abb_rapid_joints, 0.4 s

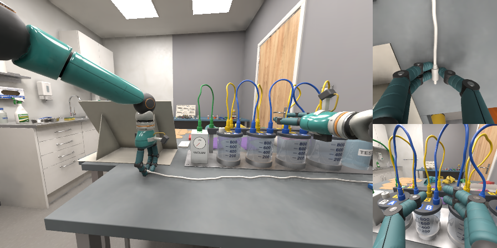R joints 80 64 -88 93 -38 -35 -141, 702 -204 199, 95 32 -1, 32 -95 5, 31, tips 0 -25 146, 12 24 147, -12 24 147. L joints 96 49 -104 64 111 -66 25, 579 260 17, -1 0 -100, -100 7 1, 10, tips 0 15 146, 12 -12 147, -12 -13 147. Torso joints 479. Base. Camera 197 22 243, 96 24 -14, 24 -97 0
T_ROB_R: MoveAbsJ [79.9,63.9,-88.0,92.8,-38.2,-35.2,-140.6], vmax, fine, tool0;
T_ROB_R: g_MoveTo 31.4;
T_ROB_R: Set_thumb [0.0,-24.7,145.8];
T_ROB_R: Set_index [11.5,24.0,146.7];
T_ROB_R: Set_middle [-11.5,23.7,146.8];
T_ROB_L: MoveAbsJ [96.2,49.3,-104.4,64.0,110.6,-66.4,24.9], vmax, fine, tool0;
T_ROB_L: g_MoveTo 10.4;
T_ROB_L: Set_thumb [0.0,15.2,145.8];
T_ROB_L: Set_index [11.5,-11.8,146.7];
T_ROB_L: Set_middle [-11.5,-12.8,146.8];
Set_torso [479.0];
Set_base [0.0,0.0,0.0];

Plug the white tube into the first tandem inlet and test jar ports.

T_ROB_R: MoveAbsJ [80.2,64.0,-87.9,92.9,-37.9,-35.2,-140.8], vmax, fine, tool0;
T_ROB_R: g_MoveTo 31.1;
T_ROB_R: Set_thumb [0.0,-24.6,145.9];
T_ROB_R: Set_middle [-11.5,23.6,147.0];
T_ROB_L: MoveAbsJ [95.9,49.3,-104.6,64.2,110.5,-65.9,25.0], vmax, fine, tool0;
T_ROB_L: g_MoveTo 0.0;
T_ROB_L: Set_thumb [0.0,-6.5,135.2];
T_ROB_L: Set_index [11.5,4.0,139.8];
T_ROB_L: Set_middle [-11.5,4.4,139.7];
Set_base [-0.1,-0.1,0.0];
